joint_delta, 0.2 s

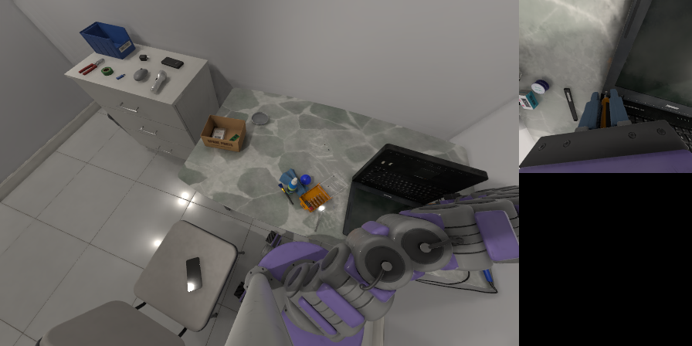R joints 9 22 20 12 -7 18 -83, 603 -350 58, 22 4 -97, -61 79 -11, 19. Torso joints 17. Base. Camera 23 174 795, 38 24 -89, 54 -84 0

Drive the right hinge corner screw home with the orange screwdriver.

R466507518490495508717481 B500500500
